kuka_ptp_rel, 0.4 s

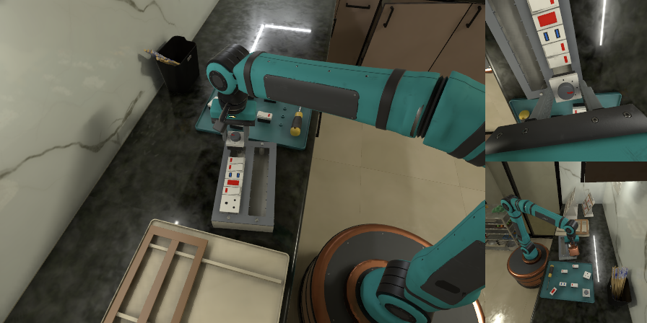R joints 32 2 101 0 77 61, 578 -326 114, 0 -1 -100, 100 -5 0, 49. Base. Camera 513 157 692, 6 -57 -82, -100 -6 -3

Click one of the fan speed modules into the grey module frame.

PTP_REL {A1 0.05, A2 -0.02, A3 0.72, A4 0.35, A5 -0.54, A6 -0.46}
GRIP(38.9)
